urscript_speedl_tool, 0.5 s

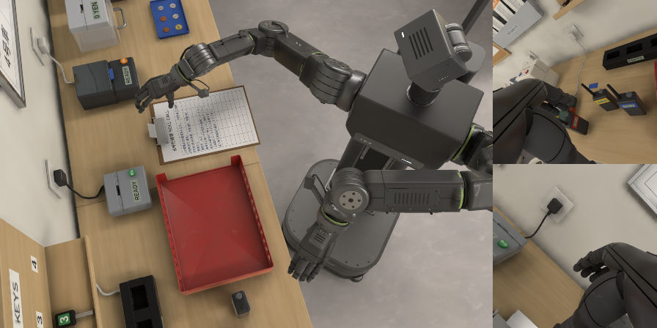R -238 1162 701, -32 94 -13, -87 -34 -35, 78, tips 13 -7 104, 18 84 105, 3 85 105, -10 85 102, -24 85 87. L 143 999 242, -1 100 -2, 56 3 83, 81, tips 13 10 103, 18 -89 104, 3 -90 105, -11 -90 102, -24 -88 86. Camera 1313, 2 91 41, 100 -2 0

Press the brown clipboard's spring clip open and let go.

speedl(in_tool([-0.002, -0.002, 0.023, 0.00, 0.00, 0.00]), a=5) # right
rq_move(69) # right
set_thumb([0.001, 0.023, 0.000]) # right
set_index([0.000, -0.016, 0.000]) # right
set_middle([0.000, -0.017, 0.000]) # right
set_ring([0.000, -0.017, 0.000]) # right
set_little([0.000, -0.012, 0.005]) # right
speedl(in_tool([0.121, 0.114, 0.083, 0.22, 0.05, 0.61]), a=5) # left
rq_move(0) # left
set_thumb([0.000, 0.000, 0.000]) # left
set_index([0.000, 0.000, 0.000]) # left
set_middle([0.000, 0.000, 0.000]) # left
set_ring([0.000, 0.000, 0.000]) # left
set_little([0.000, 0.000, 0.000]) # left
